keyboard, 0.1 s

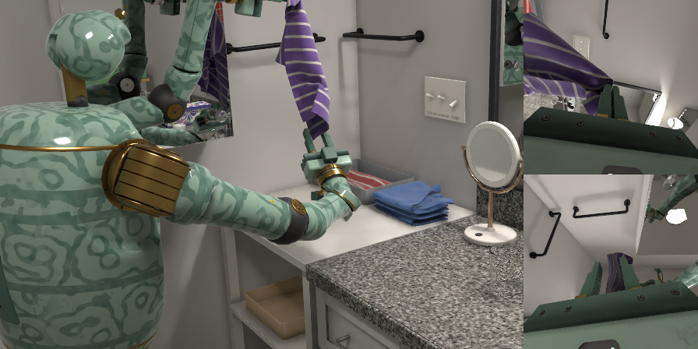R 106 367 1597, -20 -64 74, -96 0 -27, 31. L 56 34 1589, 86 20 47, 21 -98 3, 2. Base. Camera 1508, -2 28 96, 100 7 0

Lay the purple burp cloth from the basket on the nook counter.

R> x8 L> x2
